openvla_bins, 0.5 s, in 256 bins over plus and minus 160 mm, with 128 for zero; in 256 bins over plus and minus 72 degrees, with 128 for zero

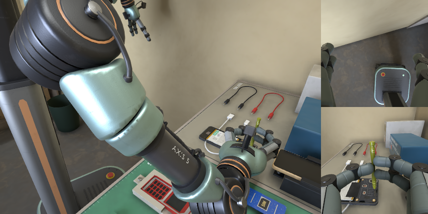R 229 59 511, 59 -39 71, 81 29 -51, 0, tips 0 -10 130, 12 6 131, -12 7 131. L -97 -357 1064, 31 69 65, 54 44 -72, 126, tips 0 75 145, 12 -74 147, -12 -74 147. Base. Camera 398, 0 -86 -51

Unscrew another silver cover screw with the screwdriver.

127 128 125 128 187 163 0 128 128 128 128 128 128 128 128 128 128 128 128 128 128 128 255 128 128 128 128 128 128 128 128 128 128 128 128
